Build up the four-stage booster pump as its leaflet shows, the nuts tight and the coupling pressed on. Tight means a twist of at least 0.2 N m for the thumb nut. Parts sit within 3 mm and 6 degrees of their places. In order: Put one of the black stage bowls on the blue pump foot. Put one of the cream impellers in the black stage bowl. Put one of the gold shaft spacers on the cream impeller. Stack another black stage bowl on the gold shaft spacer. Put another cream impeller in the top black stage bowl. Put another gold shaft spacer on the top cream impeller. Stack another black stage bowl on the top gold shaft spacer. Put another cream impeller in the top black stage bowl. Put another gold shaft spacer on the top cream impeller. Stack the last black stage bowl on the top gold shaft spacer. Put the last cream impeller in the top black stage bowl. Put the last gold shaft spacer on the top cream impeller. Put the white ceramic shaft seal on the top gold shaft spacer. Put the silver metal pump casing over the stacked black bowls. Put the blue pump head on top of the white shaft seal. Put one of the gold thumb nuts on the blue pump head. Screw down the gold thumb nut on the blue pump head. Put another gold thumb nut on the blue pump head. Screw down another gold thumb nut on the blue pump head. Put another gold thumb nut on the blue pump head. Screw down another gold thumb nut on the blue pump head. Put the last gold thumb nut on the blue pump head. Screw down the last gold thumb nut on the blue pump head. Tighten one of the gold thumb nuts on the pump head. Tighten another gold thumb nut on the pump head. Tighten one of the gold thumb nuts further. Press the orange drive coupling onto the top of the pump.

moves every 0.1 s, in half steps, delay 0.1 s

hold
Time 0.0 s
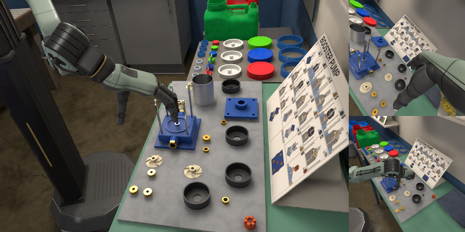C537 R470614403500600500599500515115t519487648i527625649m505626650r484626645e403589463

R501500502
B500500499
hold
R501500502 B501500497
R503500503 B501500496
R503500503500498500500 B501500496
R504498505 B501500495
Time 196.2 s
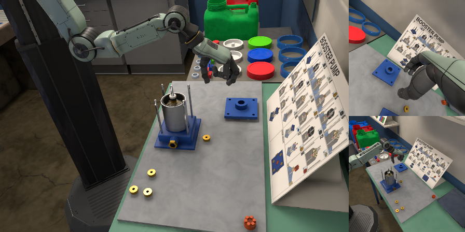C537 R527640478499600500598501480056t520518649i531592650m508594650r487549579e414598495

R565562526i500502500m500501500r500500501
R558558524i500501500
R550552520
R538544515
R526538509
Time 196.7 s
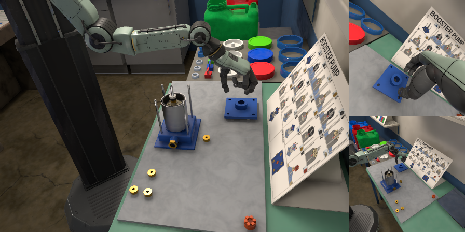C537 R544657486499600500598501481054t520520649i531593650m508593650r487549580e429592495

R512530505m500499500
R504520501
R500512500
hold
hold
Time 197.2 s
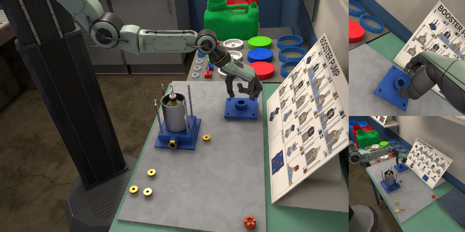C537 R548664487500600500598500481054t520520649i531593650m508592650r487549580e434589496

hold
hold
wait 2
R498520499
R498538499
R500538500
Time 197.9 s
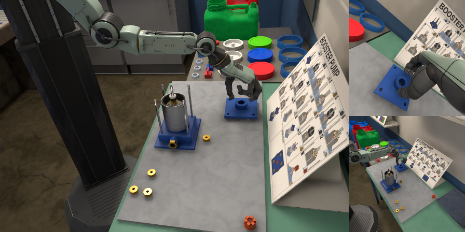C537 R548667487500600500598500481054t520520649i531593650m508592650r487549580e434589496

R500530500
R498522501
R498514501
R500506500
hold
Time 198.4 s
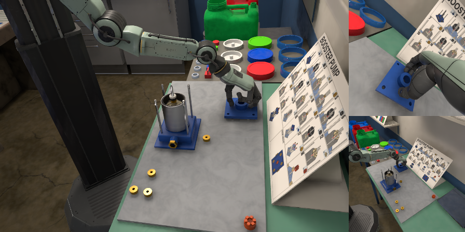C537 R548674487500600500598500481054t520520649i531593650m508592650r487549580e437587495

hold
hold
Rt500502500i500498500m500499500
Rt500505500i500495500m500495500
Rt500509500i500491500m500492500
Rt500510500i500490500m500490500
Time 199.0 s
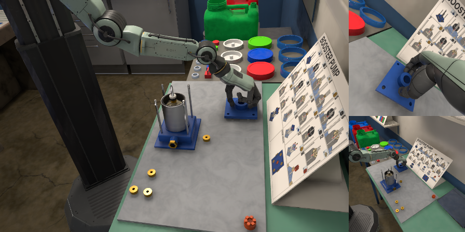C537 R548674487500600500598500481047t520523649i531589650m508589650r487549580e437587495

Rt500503500i500489500m500489500
Rt500506498i500497499m500498499r500500499
Rt501522494i499492497m500492496r500500497
Rt503536489i498487496m499487494r500500496
Rt504538488i498484496m499484494
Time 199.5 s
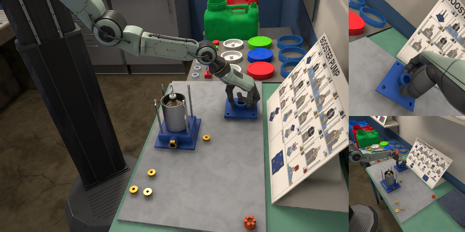C537 R548674487500600500598500481039t520526648i531584650m508585649r487549578e437587495

Rt504538488i497482495m499482494r500500497
Rr500500497
Ri497481495r500500497
Rr500501497
R500496500i498482495r500501497
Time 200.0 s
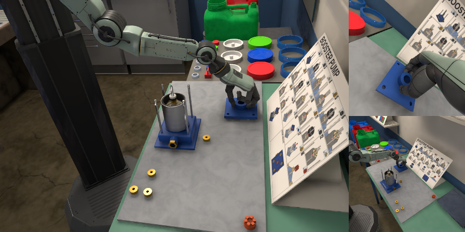C537 R548674487500600500598500481037t519527649i531583650m507584649r487549573e437587495

R500484500
R502466499r500501497
R502436499
R498408499
R488396495m500482493r500501498
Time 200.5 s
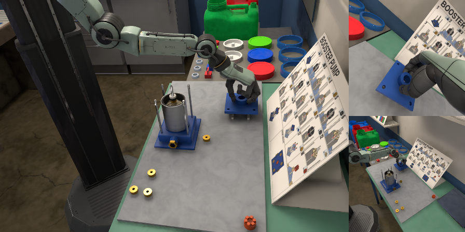C537 R548666487500600500598500481037t520528649i532583650m507584650r487550569e434589496

R479398492
R464408484
R449414478
R435420474
R426424470
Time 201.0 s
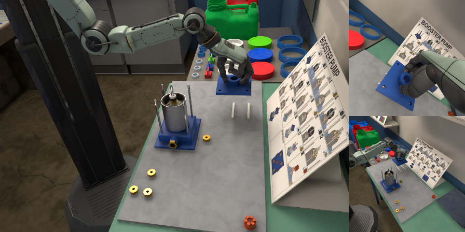C537 R538641483501600500598499481037t520528649i532583650m507584650r487551567e424594495

R424426469
R424426469
R421434468
R416444465
R409460463
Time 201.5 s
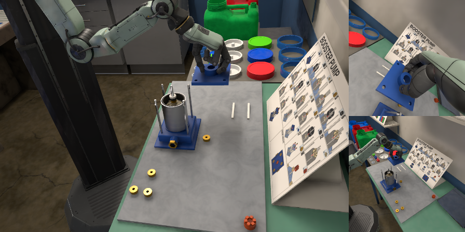C537 R517623474501600500598499481037t520528649i532583650m507584650r487551567e410599494

R404474460
R407486462
R414492466
R429496472i496481494
R443496478
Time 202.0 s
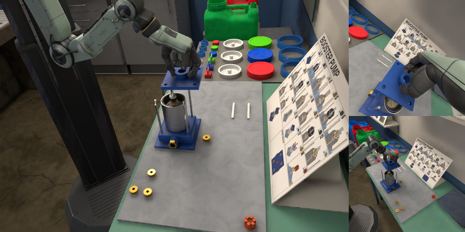C537 R493619464501600500598499481037t520528649i532583650m507584650r487551567e394603495

R459496483
R471496488
R484494495
R493494498
hold
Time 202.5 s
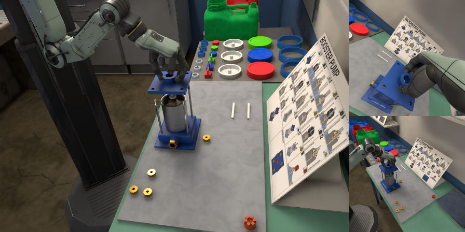C537 R484619461500600500598500481037t520528649i531583650m507584650r487551567e387603497

hold
hold
hold
hold
R498506501500498500500
R500520500
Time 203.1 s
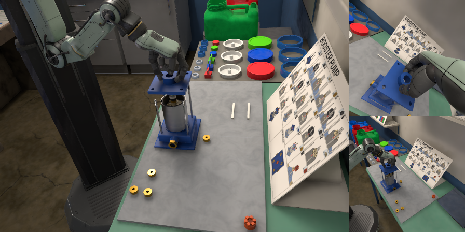C537 R484620461500600500598500481037t520528649i531583650m507584650r487551567e387603497

R499526502500498500500
R499524502
R498518501
R500512500
R500510500
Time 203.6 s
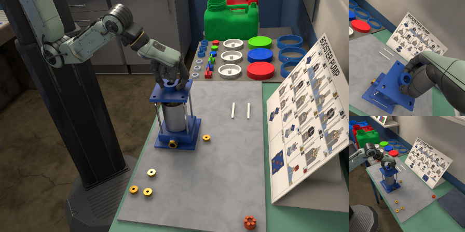C537 R484627461499600500598500482037t520528649i531583650m507584650r487551567e384604499

R498508501
hold
hold
hold
Rt503537487m501482493
R500496500
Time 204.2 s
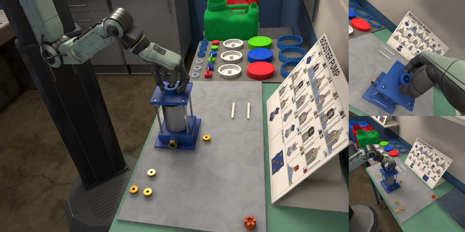C537 R484630461500600500598500482037t520528649i531583650m507584650r487551567e383604499

R500502500
R498508501
R499512502
R499512502
R500510500
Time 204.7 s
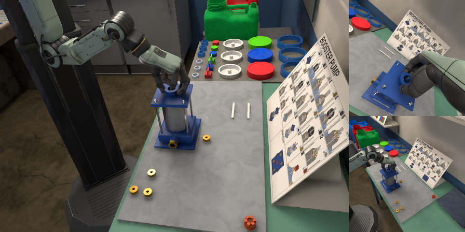C537 R484633461499600500598501482037t520528649i531583650m507584650r487551567e382604500

R498508501
R498502501
hold
hold
R500502500t501519496i498490498m501490497
Rt500499500i500499500m500499500
